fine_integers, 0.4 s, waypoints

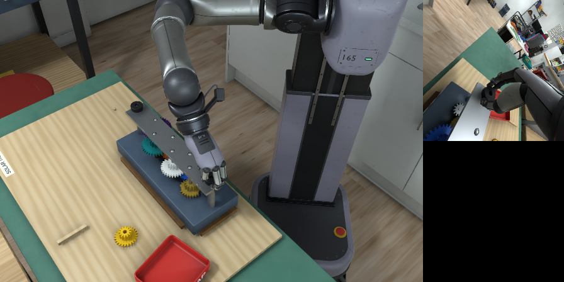R 446 -316 1011, -1 -1 -100, 82 58 -1, 23, tips 13 22 104, 20 57 105, 5 58 106, -8 35 47. Base. Camera 1004 -264 1730, -67 -6 -74, -10 99 1
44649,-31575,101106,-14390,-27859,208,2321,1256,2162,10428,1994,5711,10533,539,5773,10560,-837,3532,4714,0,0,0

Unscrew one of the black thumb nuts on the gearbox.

44777,-31659,101154,646,-31422,32,832,1291,3332,10140,1961,5137,10392,506,5069,10345,-835,3535,4704,-2,-6,-4
